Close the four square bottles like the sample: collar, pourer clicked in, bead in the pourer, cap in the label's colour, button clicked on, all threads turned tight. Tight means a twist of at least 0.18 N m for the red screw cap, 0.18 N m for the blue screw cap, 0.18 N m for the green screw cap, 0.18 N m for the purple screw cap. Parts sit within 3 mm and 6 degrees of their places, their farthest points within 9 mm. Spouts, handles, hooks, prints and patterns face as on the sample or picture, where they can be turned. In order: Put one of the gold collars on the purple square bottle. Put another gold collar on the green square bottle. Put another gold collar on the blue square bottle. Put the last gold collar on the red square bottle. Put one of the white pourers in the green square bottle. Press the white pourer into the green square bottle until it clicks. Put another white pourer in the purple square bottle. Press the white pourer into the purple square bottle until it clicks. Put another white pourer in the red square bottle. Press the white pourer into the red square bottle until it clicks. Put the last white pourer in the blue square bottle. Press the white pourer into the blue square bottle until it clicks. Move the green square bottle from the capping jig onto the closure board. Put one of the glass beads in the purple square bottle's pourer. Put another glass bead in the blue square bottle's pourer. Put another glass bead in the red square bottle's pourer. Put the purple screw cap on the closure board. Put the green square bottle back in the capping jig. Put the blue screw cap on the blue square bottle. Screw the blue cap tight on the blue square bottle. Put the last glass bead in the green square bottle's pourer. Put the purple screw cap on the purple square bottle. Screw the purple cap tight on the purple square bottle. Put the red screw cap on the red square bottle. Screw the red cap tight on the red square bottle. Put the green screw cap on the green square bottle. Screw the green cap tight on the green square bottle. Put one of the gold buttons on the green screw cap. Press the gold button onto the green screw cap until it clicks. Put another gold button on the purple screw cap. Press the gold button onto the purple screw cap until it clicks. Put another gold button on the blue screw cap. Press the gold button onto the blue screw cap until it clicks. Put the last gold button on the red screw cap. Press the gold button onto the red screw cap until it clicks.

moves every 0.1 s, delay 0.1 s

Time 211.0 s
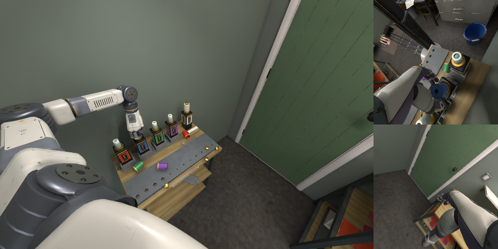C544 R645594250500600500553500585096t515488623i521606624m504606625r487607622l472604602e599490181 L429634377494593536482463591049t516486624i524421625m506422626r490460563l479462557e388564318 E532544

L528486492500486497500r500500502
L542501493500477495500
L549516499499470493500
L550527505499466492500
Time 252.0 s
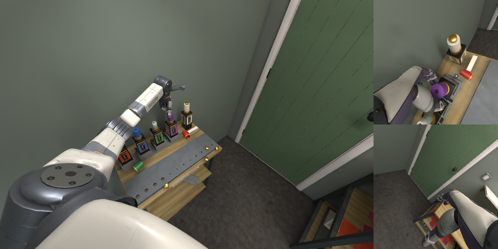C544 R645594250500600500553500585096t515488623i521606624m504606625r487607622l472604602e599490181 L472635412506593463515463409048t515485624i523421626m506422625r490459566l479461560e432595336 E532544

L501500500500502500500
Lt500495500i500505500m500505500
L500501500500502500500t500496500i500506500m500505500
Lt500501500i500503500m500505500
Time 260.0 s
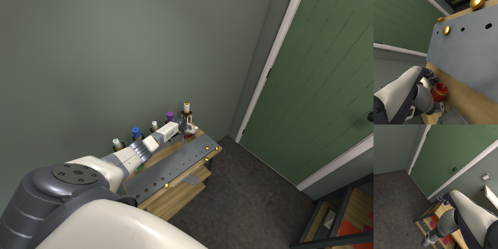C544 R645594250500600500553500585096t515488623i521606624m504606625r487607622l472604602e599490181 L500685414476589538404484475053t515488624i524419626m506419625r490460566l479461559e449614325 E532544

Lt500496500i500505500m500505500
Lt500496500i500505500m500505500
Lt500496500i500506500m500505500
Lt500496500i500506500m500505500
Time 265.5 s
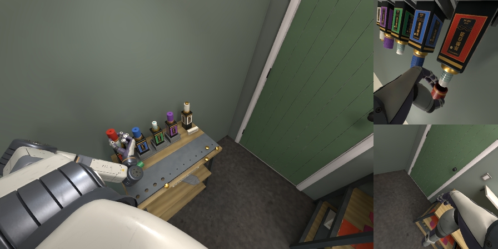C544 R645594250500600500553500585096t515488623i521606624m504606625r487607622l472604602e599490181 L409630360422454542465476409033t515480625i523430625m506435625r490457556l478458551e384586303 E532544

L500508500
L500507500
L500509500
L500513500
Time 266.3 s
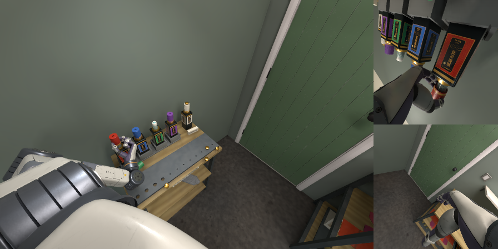C544 R645594250500600500553500585096t515488623i521606624m504606625r487607622l472604602e599490181 L409638360423453543464477410032t514480624i523430625m507434625r490457556l478458551e387593300 E532544

L500508500
L500505500
L500503500
hold
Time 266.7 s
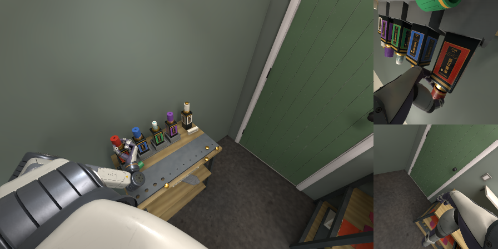C544 R645594250500600500553500585096t515488623i521606624m504606625r487607622l472604602e599490181 L409642360423453543464477410032t515480624i523430626m507434625r490457556l478458551e388596299 E532544

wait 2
Lt501489498i500506499m500505498
Lt500499500i500500501m500501500
Lt500502500i500498500m500498500
Lt500504500i500496500m500496500
L500501500500500500500t500509499i500490499m500485499r500501502l500501501
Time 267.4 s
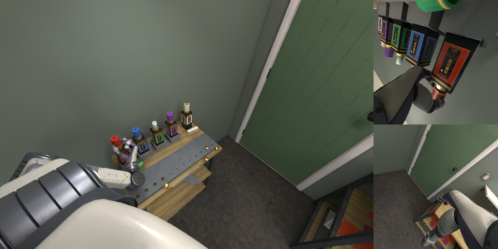C544 R645594250500600500553500585096t515488623i521606624m504606625r487607622l472604602e599490181 L409642360423453543464477410036t515482625i523429626m507433626r490457556l478458551e388596299 E532544

Lt500510500i500489500m500484500r500500504l501503503
Lt500505500m500489500r500501504l500502505
Lt501500500i500497500m500497500r500502506
Lt500498500r500502505l500500502
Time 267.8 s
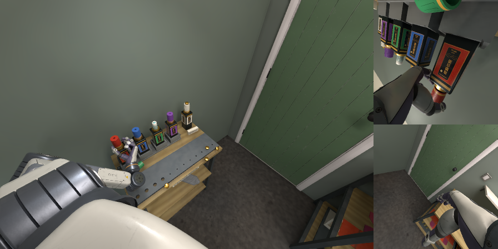C544 R645594250500600500553500585096t515488623i521606624m504606625r487607622l472604602e599490181 L409642360423453543464477410059t515491624i523417626m507417625r490458560l479461554e388596299 E532544

Lr500501504l500499503
L500498500498498494500
L501494501493493484500r500500502l501500502
L501491502489488475500r500500501
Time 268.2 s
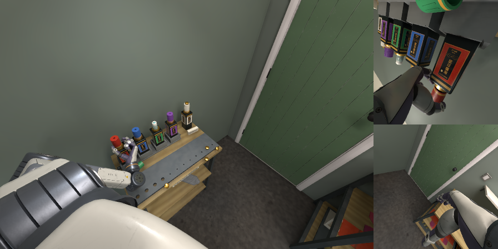C544 R645594250500600500553500585096t515488623i521606624m504606625r487607622l472604602e599490181 L409642360421456542464477409057t515489624i523417626m507417625r490460565l478460558e388595299 E532544

L502489503487484469500l501500501e493474512
L501488503488483466500l500500501
L500489503489483467500
L499491503490483469500
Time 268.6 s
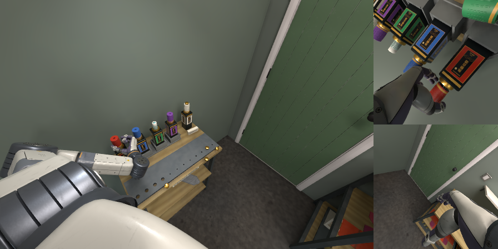C544 R645594250500600500553500585096t515488623i521606624m504606625r487607622l472604602e599490181 L408640361404499528473475407057t515489624i523417626m507417625r490460566l479460559e385585304 E532544

L498491503492483471500
L498492503493484474500
L499494502495486479500
L499495502496487481500e513434524
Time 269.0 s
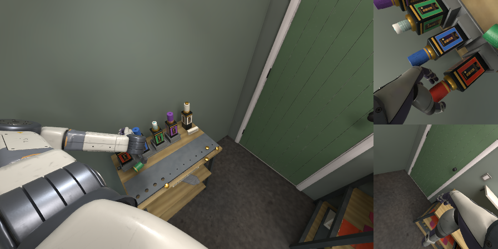C544 R645594250500600500553500585096t515488623i521606624m504606625r487607622l472604602e599490181 L408637361409540504484472405057t515489624i523417626m507417625r490460566l479461559e383567310 E532544

L498495502496486480500e519428522
L496494502496482476500e517430510
L494493502497477471500
L492491502499472467500
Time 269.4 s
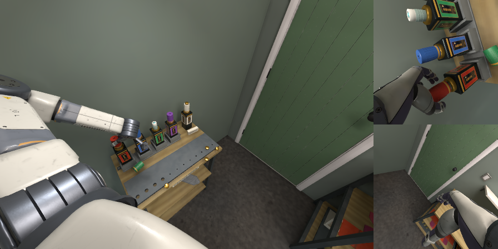C544 R645594250500600500553500585096t515488623i521606624m504606625r487607622l472604602e599490181 L408636361425565484495470405057t515489624i523417626m507417625r490460566l479461559e388540317 E532544

L491493501501467465500
L491494501503463464500
L492495500506461467500
L493496499507461474500
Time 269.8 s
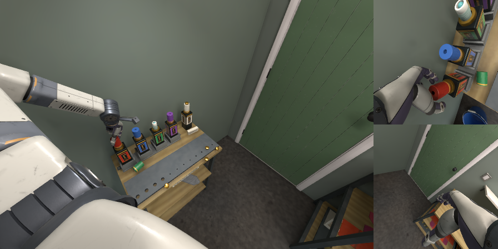C544 R645594250500600500553500585096t515488623i521606624m504606625r487607622l472604602e599490181 L406634361478590462523467409057t515489624i523417626m507417625r490460566l479461559e389523309 E532544

L495498498505464482500
L498499498503474490500
L499500499501487496500
hold
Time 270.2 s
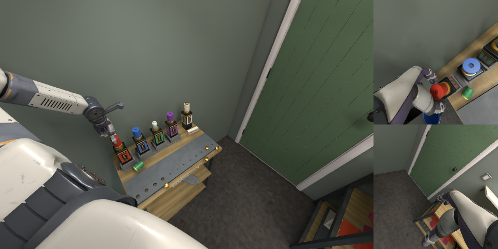C544 R645594250500600500553500585096t515488623i521606624m504606625r487607622l472604602e599490181 L406633361522593470555463425057t515489624i523417626m507417625r490460566l479461559e387519303 E532544

hold
L500501500500500500500
L500500500
Lt500495500i500504500m500505500
L500500500500501500500
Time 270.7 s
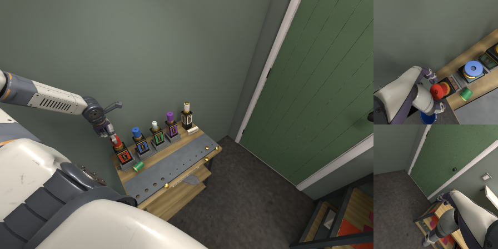C544 R645594250500600500553500585096t515488623i521606624m504606625r487607622l472604602e599490181 L406633361523593471557463427057t515489624i523417626m507417625r490460566l479461559e387519303 E532544

Lt500495500i500504500m500505500
L500500500500502500500t500496500i500505500m500505500
Lt500496500i500505500m500505500
L501500500500502500500t500496500i500506500m500505500
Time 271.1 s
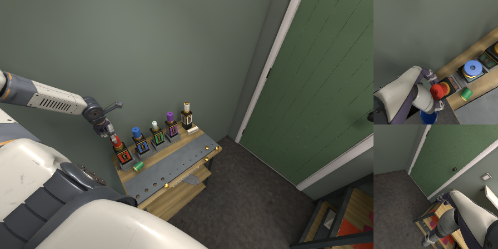C544 R645594250500600500553500585096t515488623i521606624m504606625r487607622l472604602e599490181 L406633361523593470556463426044t515483624i523423626m507425625r490460566l479461559e386519303 E532544

L501500500500502500500t500496500i500506500m500505500
L500500500500502500500t500496500i500506500m500501500
L500500500t500494499i500503499m500503499
L500500500500502500500t501482496i499508498m499508497r500500498l500500498
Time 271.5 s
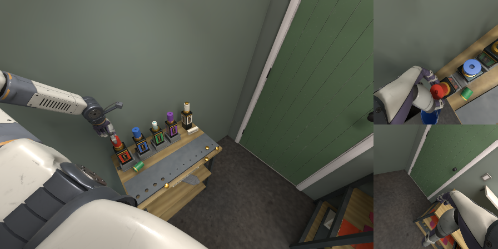C544 R645594250500600500553500585096t515488623i521606624m504606625r487607622l472604602e599490181 L406633361522593470554463425038t515481625i524428626m507428626r490460566l479461559e386519303 E532544

L501500500500505500500t502472492i499514496m499513495r500500497
L501500501500517500500t502470491i499515496m499514495r500500497l501500497
L502500502500531500500t502470491i498517496m500516495r500500497
L503500502500541500500i498516496r500500497l501499498
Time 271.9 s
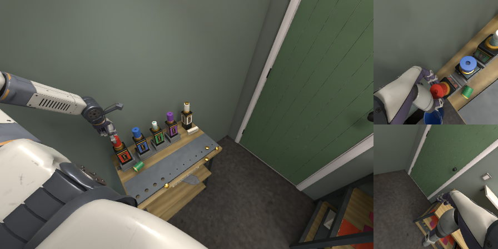C544 R645594250500600500553500585096t515488623i521606624m504606625r487607622l472604602e599490181 L406633361516593467541463417035t515478624i524429625m506428625r490460563l479461557e386520303 E532544

L503500501499546500500r500500497l500500498
L504500500499549500500r500500497l500500498
L504501500500550500500
L504501499500551500500r500499497l500499498
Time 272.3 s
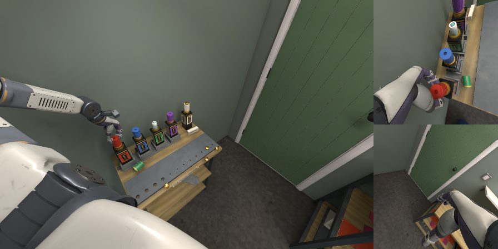C544 R645594250500600500553500585096t515488623i521606624m504606625r487607622l472604602e599490181 L406633361492593463482463409035t515479624i524429625m506428625r490460559l479460554e383523300 E532544

L503500498499553500500
L503501498499555500500
L503501498499558500500r499499499l500499498
L503501496500561500500
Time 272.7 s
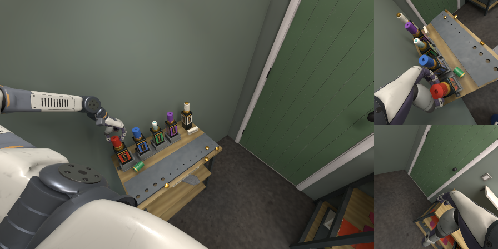C544 R645594250500600500553500585096t515488623i521606624m504606625r487607622l472604602e599490181 L407633361470593478424463446035t515479624i524429625m506429625r490459557l478459552e379532298 E532544

L502501496500562500500
L501501496500561501500t502469490r500498499
L499500496500561501500
L499501496500560501500
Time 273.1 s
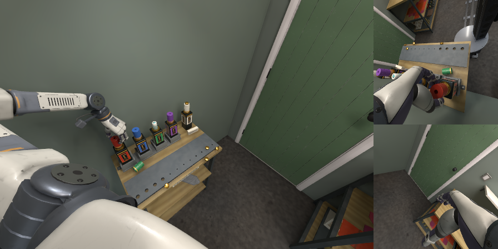C544 R645594250500600500553500585096t515488623i521606624m504606625r487607622l472604602e599490181 L407633361464593510410463523035t515479624i524429625m506429625r490457556l478458551e378538300 E532544

L498501497500561501500
L497501497500561501500
L496501498500562501500
L496501499500561501500
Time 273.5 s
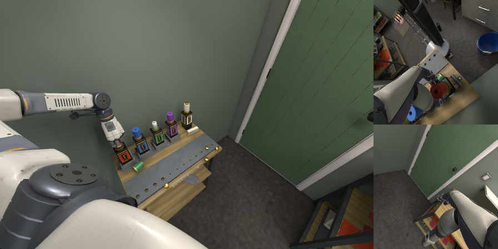C544 R645594250500600500553500585096t515488623i521606624m504606625r487607622l472604602e599490181 L407634360484593534460463584035t515479624i524429625m506429625r490457556l478458551e379541302 E532544

L497501500500553501500
L498501500500543500500
L499501501501527500500
hold
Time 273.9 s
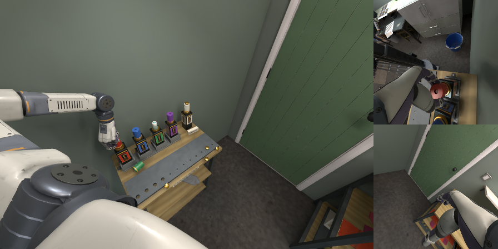C544 R645594250500600500553500585096t515488623i521606624m504606625r487607622l472604602e599490181 L407634359510593535523463590035t515479624i524429625m506429626r490457556l478458551e379541303 E532544

hold
L500501501
hold
Lt501483496i499509498m500509497
L501501501501499500500t500498500i500501500m500501500
L501500501501496500500t500502500i500498500m500498500
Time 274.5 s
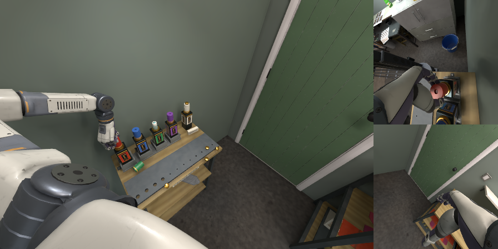C544 R645594250500600500553500585096t515488623i521606624m504606625r487607622l472604602e599490181 L407634360511593535527463589035t515479624i524429625m507429625r490457556l478458551e379541302 E532544

L501500501501492500500t500503500i500496500m500496500
L501500501500484500500t500506500i500493500m500493500r500501502l500501501
L502500500500473500500t500505500i499494500r500502503l500501504
L503500501500462500500t500502500i499497500m500497500r500502507l501502506
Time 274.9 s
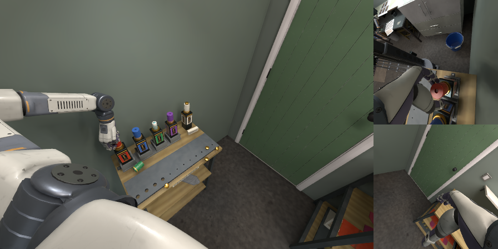C544 R645594250500600500553500585096t515488623i521606624m504606625r487607622l472604602e599490181 L407634360504593537511463592047t515485625i524423626m507423626r490457557l478459551e379541302 E532544

L503500501500451500500t500499500r500500504
L503500502500444500500i500501500m500501500r500500503l500500502
L502500503500441500500r500500502l500500502
L502500503500440500500
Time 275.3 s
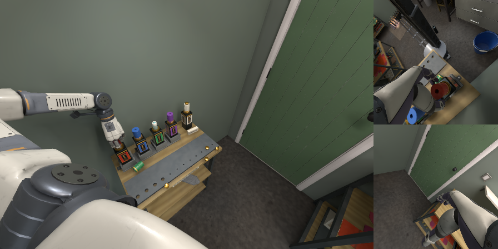C544 R645594250500600500553500585096t515488623i521606624m504606625r487607622l472604602e599490181 L407634360479593531448463577048t515485625i523421626m507422626r490459562l478460557e379541303 E532544

L501500504500441500500r500500502
L501500504500441500500r500500502l501500501
L500500504501440500500l501500501
L499500503501441500500r500501501
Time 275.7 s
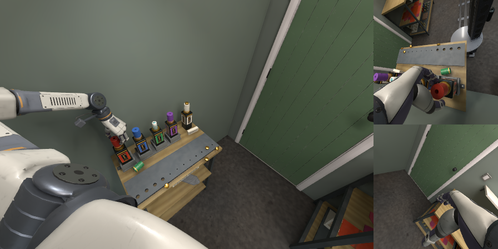C544 R645594250500600500553500585096t515488623i521606624m504606625r487607622l472604602e599490181 L407634361462593504408462511048t515485625i523422626m507422626r490459565l479461559e379539301 E532544

L498500503500442500500r500501501l500500501
L497500503500441500500
L498500502500443500500
L497499502501445500500
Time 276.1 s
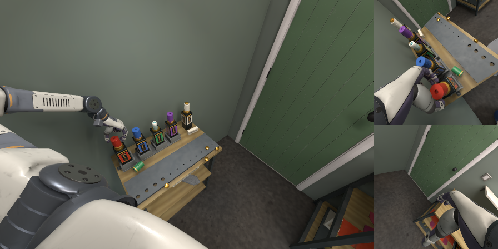C544 R645594250500600500553500585096t515488623i521606624m504606625r487607622l472604602e599490181 L406634361471592475430462439048t515485625i523422626m507422626r490460566l479461560e379533299 E532544

L497499501501448500500
L497500500500450499500
L497500500500450499500
L497500500500450500500
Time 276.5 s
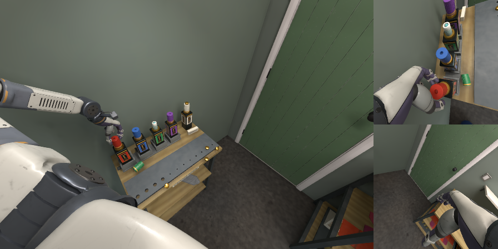C544 R645594250500600500553500585096t515488623i521606624m504606625r487607622l472604602e599490181 L406634361496593463489462408048t515485625i523422626m507422626r490460566l479461560e383524300 E532544

L497500499500449500500
L497500498500448500500
L497500497500446500500
L498500497500443500500
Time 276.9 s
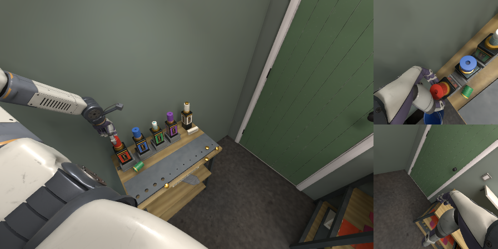C544 R645594250500600500553500585096t515488623i521606624m504606625r487607622l472604602e599490181 L406634360522593469553462424048t515485625i523422626m507422626r490460566l479461560e387519303 E532544

L499500497500441500500
L500500496500440500500
L500501496500440500500
L501501496500441500500
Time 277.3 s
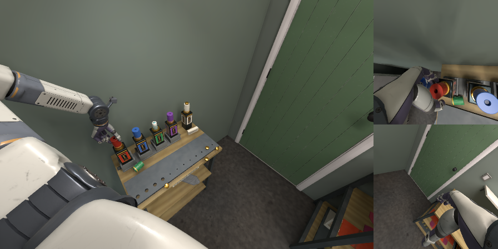C544 R645594250500600500553500585096t515488623i521606624m504606625r487607622l472604602e599490181 L406634360537593496592462489048t515485625i523422626m507422626r490460566l479461560e388520306 E532544

L502500496500443500500
L502500497500450500500
L502500498500462500500
L501500499500480500500
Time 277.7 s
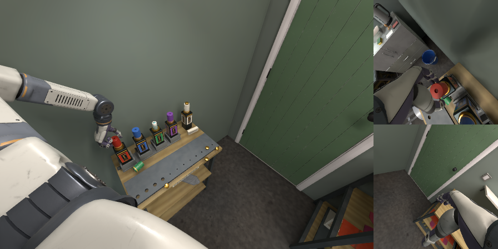C544 R645594250500600500553500585096t515488623i521606624m504606625r487607622l472604602e599490181 L406634360530593523575463555048t515485625i523422626m507422626r490460566l479461560e387524308 E532544

hold
hold
Lt500497500i500503500m500503500
L499500501500502500500t500495500i500505500m500506500
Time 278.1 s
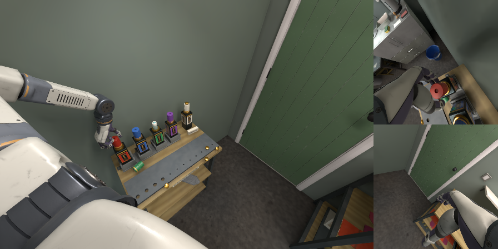C544 R645594250500600500553500585096t515488623i521606624m504606625r487607622l472604602e599490181 L406634360527593526568463563047t515485625i523422626m507422626r490460566l479461560e387524308 E532544

Lt500495500i500505500
L500500500500502500500t500495500i500506500m500506500
Lt500499500i500501500m500500499
L500500500500502500500t500489498i500505499m500505498r500500499l500500499
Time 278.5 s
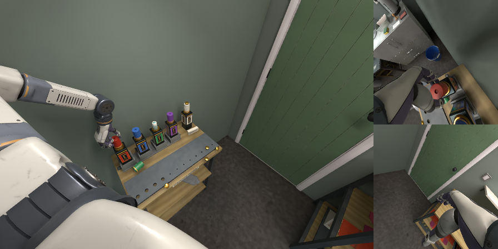C544 R645594250500600500553500585096t515488623i521606624m504606625r487607622l472604602e599490181 L406634360528593525569463562038t515481625i524427626m507428626r490460566l479461560e387524308 E532544

Lt501477494i499511497m499511496r500500497l500500497
L500500501500504500500t502470490i498516496m499515495l501500497
L499500501500517500500t502471491m499515495r500500497
L499500502500532499500t502471491i498516496m500517495r500500497l501499498
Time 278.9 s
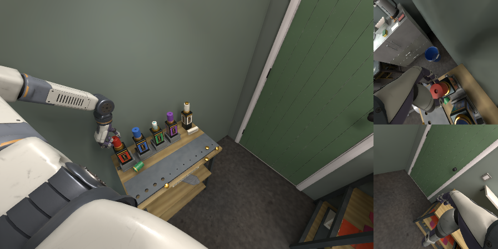C544 R645594250500600500553500585096t515488623i521606624m504606625r487607622l472604602e599490181 L406634360529593523573463558035t515478624i523427625m506428625r490460563l479461557e387524308 E532544

L498501503500546499500l501500498
L498501504500554500500r500500497l500500498
L499501505500558500500t502470490i499516496l500500498
L501501505500560499500r500499497l500500498
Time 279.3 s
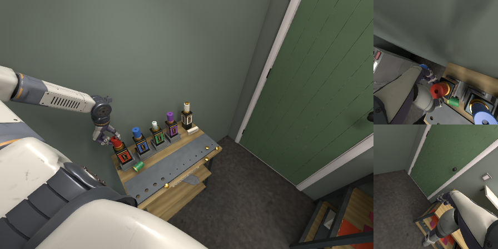C544 R645594250500600500553500585096t515488623i521606624m504606625r487607622l472604602e599490181 L406634360537593500593463500035t515478624i523428625m506428626r490460560l479460554e387522307 E532544

L501501505500560499500
L502501504501560499500r500499498l500499498
L503501504500558499500
L504501503500555500500
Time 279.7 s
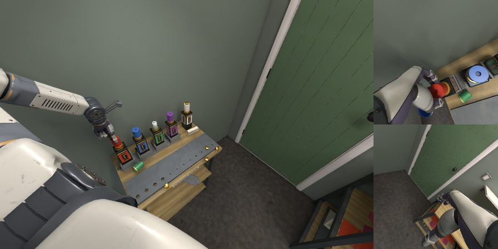C544 R645594250500600500553500585096t515488623i521606624m504606625r487607622l472604602e599490181 L406634361524593472561463430035t515478624i524428625m506428626r490459557l479460552e387520304 E532544

L504501502500553500500r499499499l500499499
L504501501500552499500
L503501501499550499500
L503501500499550500500
